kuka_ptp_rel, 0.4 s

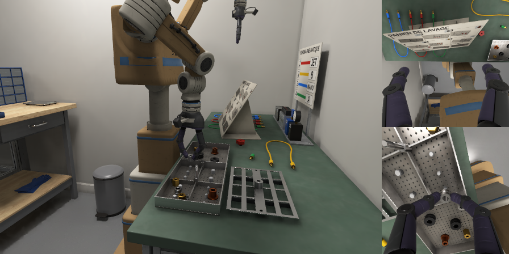R joints 86 70 -122 125 -60 -21 -15, 226 -395 937, -1 0 -100, -90 43 1, 14, tips 0 -16 146, 0 15 146. L joints 153 4 -131 82 -73 66 -116, 374 166 1357, 0 0 -100, 0 -100 0, 126, tips 0 75 146, 0 -74 147. Torso joints 653. Base. Camera 340 -1101 1218, -15 96 -25, 99 16 1

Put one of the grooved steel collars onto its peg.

R: PTP_REL {A1 -1.77, A2 -0.78, A3 -0.26, A4 -1.46, A5 1.96, A6 -0.75, A7 -1.09}
R: GRIP(0.0)
R: SET_index({index_x 0.0, index_y 0.3, index_z 0.2})
L: PTP_REL {A1 0.04, A2 0.07, A3 0.07, A4 0.10, A5 -0.02, A6 -0.04, A7 0.05}
